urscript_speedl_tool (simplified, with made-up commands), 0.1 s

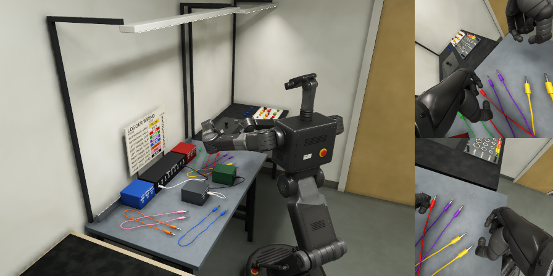R 227 1008 1954, -40 91 -12, 56 34 76, 16, tips 17 25 106, 17 69 108, 6 43 74, -10 40 66, -22 39 60. L 75 1020 2017, 0 100 0, -63 0 -78, 21, tips 17 -22 107, 17 -72 108, 6 -43 74, -10 -40 66, -22 -40 59. Base. Camera 1947, 0 43 90, 100 1 0

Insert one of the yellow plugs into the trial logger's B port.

right: speedl(in_tool([-0.003, 0.005, -0.003, 0.00, 0.00, 0.00]), a=5)
right: rq_move(213)
right: set_thumb([0.000, 0.000, 0.000])
right: set_index([0.000, 0.000, 0.000])
right: set_middle([0.000, 0.000, 0.000])
right: set_ring([0.000, 0.000, 0.000])
right: set_little([0.000, 0.000, 0.000])
left: speedl(in_tool([0.007, -0.007, -0.004, 0.00, 0.00, 0.00]), a=5)
left: rq_move(201)
left: set_thumb([0.000, 0.000, 0.000])
left: set_index([0.000, 0.000, 0.000])
left: set_middle([0.000, 0.000, 0.000])
left: set_ring([0.000, 0.000, 0.000])
left: set_little([0.000, 0.000, 0.000])
set_base([0.099, -0.122, -0.12])
